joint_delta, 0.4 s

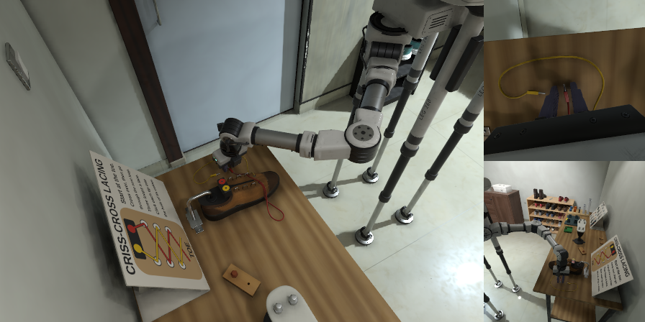R joints -51 82 94 93 91 75 35, 793 -12 816, 6 -22 -97, -97 -23 -1, 24. Torso joints 633. Camera 981 686 1734, -20 -59 -78, -92 39 -6

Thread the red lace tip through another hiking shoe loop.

R502529512504506532489500
